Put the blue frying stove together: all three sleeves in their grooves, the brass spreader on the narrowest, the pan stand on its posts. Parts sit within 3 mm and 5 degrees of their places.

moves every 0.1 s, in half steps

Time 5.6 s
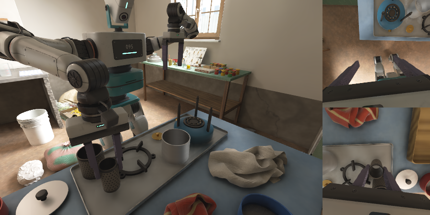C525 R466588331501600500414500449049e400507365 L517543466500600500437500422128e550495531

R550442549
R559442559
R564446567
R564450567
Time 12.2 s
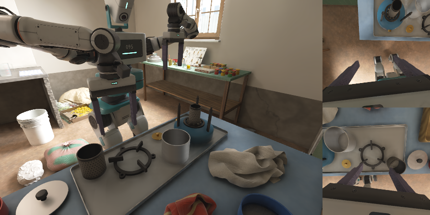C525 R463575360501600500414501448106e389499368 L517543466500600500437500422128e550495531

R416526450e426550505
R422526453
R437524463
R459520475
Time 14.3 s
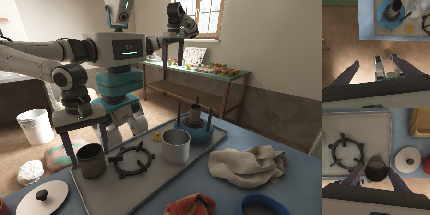C525 R444594349500600500414500448077e373512370 L517543466500600500437500422128e550495531

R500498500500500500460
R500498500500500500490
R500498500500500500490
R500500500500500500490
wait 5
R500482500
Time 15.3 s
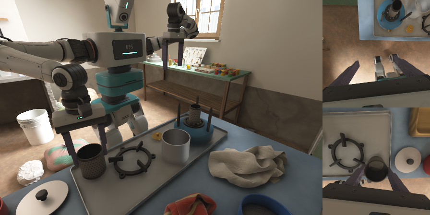C525 R444594349500600500414500448076e373512370 L517543466500600500437500422128e550495531

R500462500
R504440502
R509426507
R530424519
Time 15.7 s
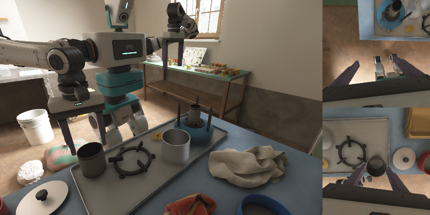C525 R445582349500600500414500448077e372511370 L517543466500600500437500422128e550495531

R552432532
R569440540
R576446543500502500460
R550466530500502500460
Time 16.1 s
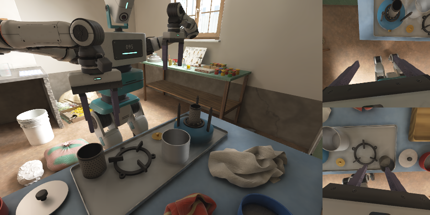C525 R459568357500600499414499449066e384503368 L517543466500600500437500422128e550495531

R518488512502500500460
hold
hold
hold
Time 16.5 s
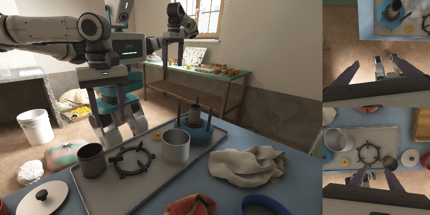C525 R461567359500600500414500449063e386502368 L517543466500600500437500422128e550495531

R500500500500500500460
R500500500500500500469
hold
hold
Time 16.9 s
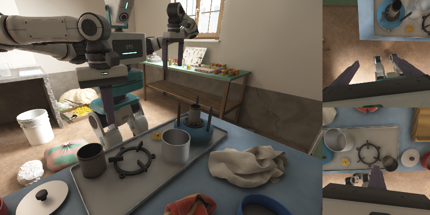C525 R461567359500600500414500449000e386502368 L517543466500600500437500422128e550495531

R489510495500500500540
R476520487500500500540
R461534476500500500540
R448544470500500500540
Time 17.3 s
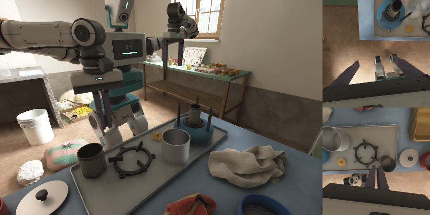C525 R456571356500600500414500449018e382505368 L517543466500600500437500422128e550495531

R444548468500500500540
R448546472500500500540
R461538480500500500540
R476526487500500500529
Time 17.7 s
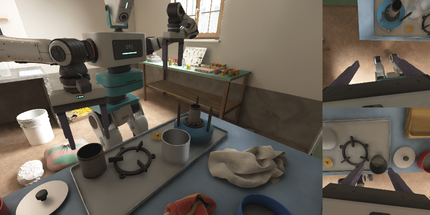C525 R445581350500600500414500449098e373511370 L517543466500600500437500422128e550495531

R489512493
hold
R500500500
hold
R500502500
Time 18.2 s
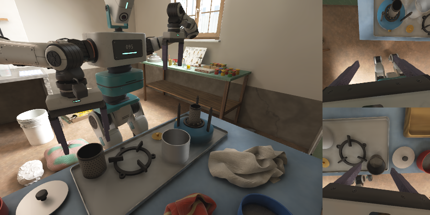C525 R444582349500600500414500449107e372512370 L517543466500600500437500422128e550495531

R500514500498498500500
R502528500
R502540500
R500546500
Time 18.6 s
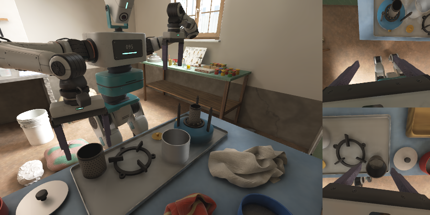C525 R444589349500600500415500448107e372513370 L517543466500600500437500422128e550495531

R498538500
R500524500500500500460
R502512500500500500460
R500504500500500500460
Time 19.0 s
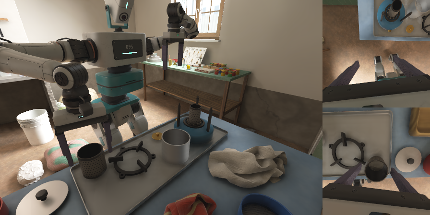C525 R444594349500600500415499448107e373514370 L517543466500600500437500422128e550495531

hold
R500500500
R500500500500500500460
R500500500500500500490
R500500500500500500490
R500500500500500500490
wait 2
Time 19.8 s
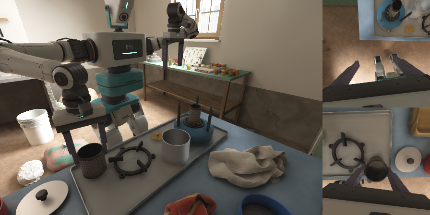C525 R444594349500600500415500448076e373514370 L517543466500600500437500422128e550495531

R500484500
R500462500e496488502
R502440502e500482502
R509426507
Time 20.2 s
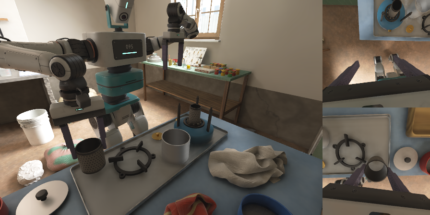C525 R444587349500600500415500448076e372512370 L517543466500600500437500422128e550495531

R530424519
R554430532
R569438540
R576444543
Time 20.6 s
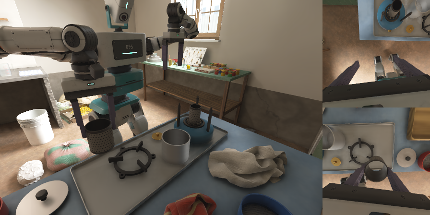C525 R454571356500600499415499448076e380506368 L517543466500600500437500422128e550495531

R578450547e572454496
R580454549
R584456549500502498500
R584460550
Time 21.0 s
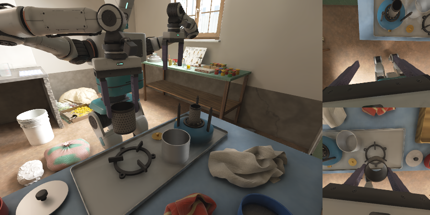C525 R472560366499600499414499449076e398497368 L517543466500600500437500422128e550495531

R584464550
R584466550e585468520
R586468550500502498500e586468526
R588470550e586476530
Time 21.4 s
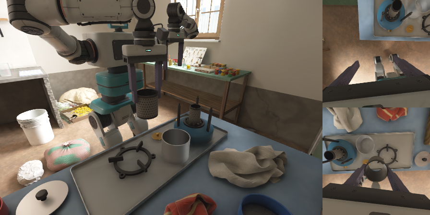C525 R491553377500600499414499449076e417490372 L517543466500600500437500422128e550495531

R589474552e589482536
R589478552e588488542
R589484552e586492548
R589488554500502500500
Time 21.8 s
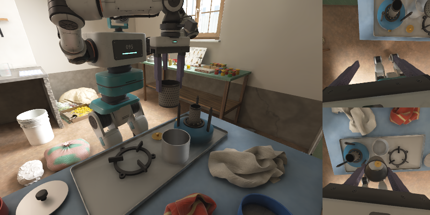C525 R511548389499600500414499450076e437487381 L517543466500600500437500422128e550495531

R589494554
R589504552500500498500
R584510549
R576514543
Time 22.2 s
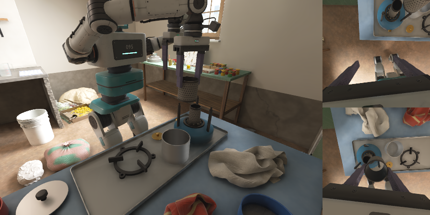C525 R530548401499600500413499450076e457490396 L517543466500600500437500422128e550495531

R558514531
R536510518
R517504506
hold
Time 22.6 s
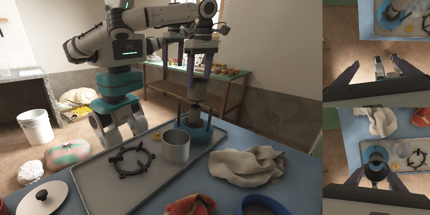C525 R539551406500600500413499450076e465494406 L517543466500600500437500422128e550495531

hold
hold
hold
R500516500
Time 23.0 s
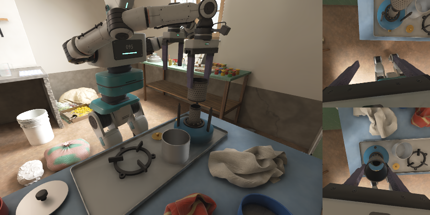C525 R539551406500600500413500450076e465494406 L517543466500600500437500422128e550495531

R500534498
R500556498
R500570500
R500576500
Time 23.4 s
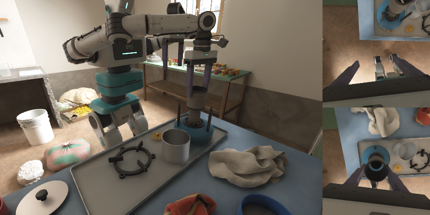C525 R539562405500600499413499450076e465499403 L517543466500600500437500422128e550495531

R500574500
R500562500
R500546500
R500530500e502508498
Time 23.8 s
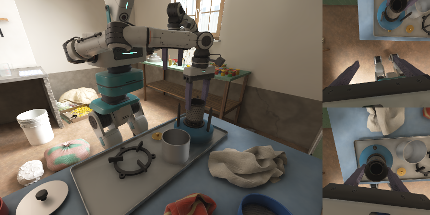C525 R539576405500600500413500450076e465505400 L517543466500600500437500422128e550495531

R500520500e502506500
R500516502e502504500
R500516500
R500508500
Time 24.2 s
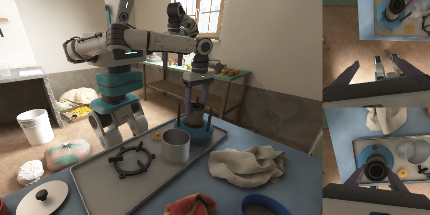C525 R539580405500600499413500450076e465506400 L517543466500600500437500422128e550495531

hold
hold
R500500500500500500517
hold
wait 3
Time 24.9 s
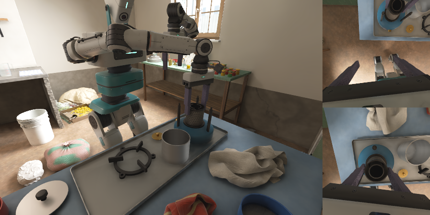C525 R539580405500600499413500450092e465506400 L517543466500600500437500422128e550495531

hold
R500492500
R500478500
R500458500
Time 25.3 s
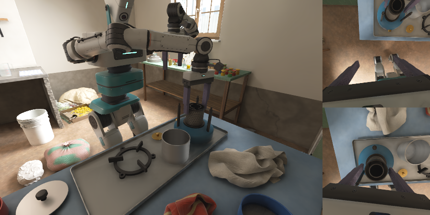C525 R539579405500600499413500450093e465505400 L517543466500600500437500422128e550495531

R498438498
R493436491
R483448476
R471468455500506500500
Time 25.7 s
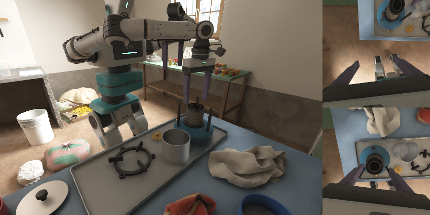C525 R538565403500600499413500450093e462499399 L517543466500600500437500422128e550495531

R458488434502512500500
R451508423502518502534
R448526421500524502500
R451540427500526500500
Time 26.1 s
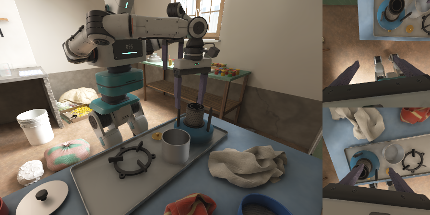C525 R527566387500600500407500462093e452498388 L517543466500600500437500422128e550495531

R453550429500526500500e455512457
R458554434500522500500
R463554444500518500500
R471546455500512500500
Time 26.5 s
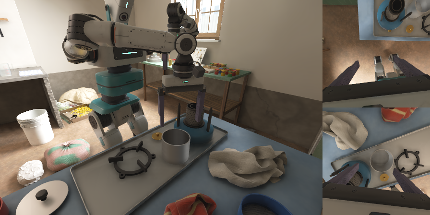C525 R518578373500600500402500479127e443502379 L517543466500600500437500422128e550495531

R478530468
R488516481
hold
hold
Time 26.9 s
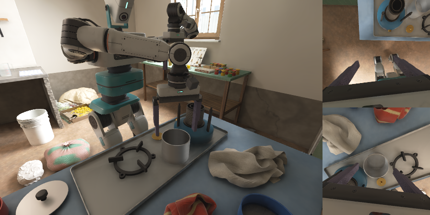C525 R515582368500600500402500481127e441504377 L517543466500600500437500422128e550495531

R500500500
hold
R500508500
R500520500500500502500
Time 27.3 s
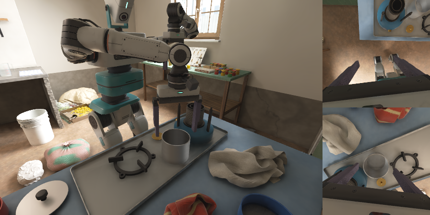C525 R515584368500600500402500481127e441505377 L517543466500600500437500422128e550495531

R500534500
R502546500
R500544500
R500530500
